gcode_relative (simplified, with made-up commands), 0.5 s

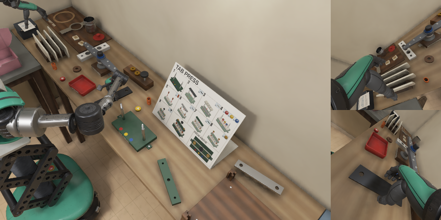R 528 -127 30, 0 0 -100, 14 99 0, 64, tips 15 8 124, 21 86 126, 4 86 125, -12 87 122, -27 89 109. L 439 407 259, 1 0 -100, -100 0 -1, 96, tips 15 12 123, 21 -106 124, 4 -106 125, -13 -107 122, -28 -104 102. Base. Camera 56 -1031 1064, 44 47 -77, 73 -69 0

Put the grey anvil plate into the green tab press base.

T1 G91 G1 X-0.8 Y0.6 Z-17.4 A-0.2 B0.2 C-0.2 S63.4
